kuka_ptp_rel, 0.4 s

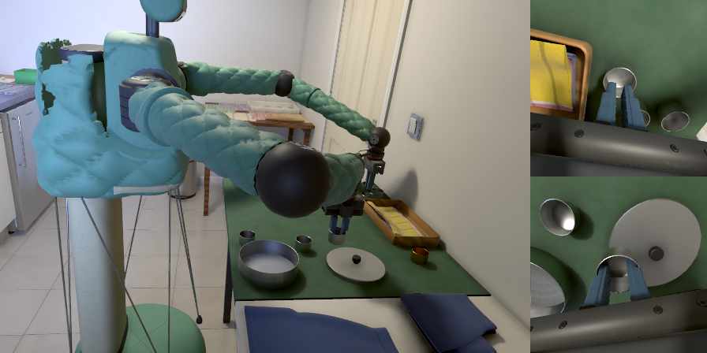R joints 92 62 -107 123 -99 76 -28, 626 -299 100, 1 0 -100, 100 -1 1, 22. L joints 90 30 -106 79 -88 74 -131, 910 142 76, 0 0 -100, 0 100 0, 9. Torso joints 691. Base. Camera 226 -1238 646, 16 92 -36, 99 -14 9

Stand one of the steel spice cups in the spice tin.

R: PTP_REL {A1 -0.30, A2 5.20, A3 -1.53, A4 9.21, A5 -3.50, A6 0.50, A7 4.41}
R: GRIP(29.8)
L: PTP_REL {A1 -0.12, A2 -0.05, A3 -0.02, A4 -0.14, A5 -0.02, A6 -0.08, A7 -0.08}
L: GRIP(9.4)
SET_torso({t1 1.4})
